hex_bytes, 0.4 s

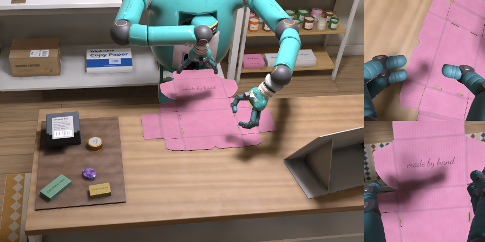R 121 1238 1696, -1 94 34, 99 -3 11, 126, tips 0 -77 144, 12 76 146, -12 76 146. L 261 1241 1407, -56 83 -6, -40 -20 90, 47, tips 0 33 129, 12 -32 130, -12 -32 130. Base. Camera 1373, 3 67 74, 100 -5 0

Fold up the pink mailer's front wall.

7FA7EB8E58008008001248008798018007878008007807FE7D67D28777F286A787A02800800800800800800800800800800800800
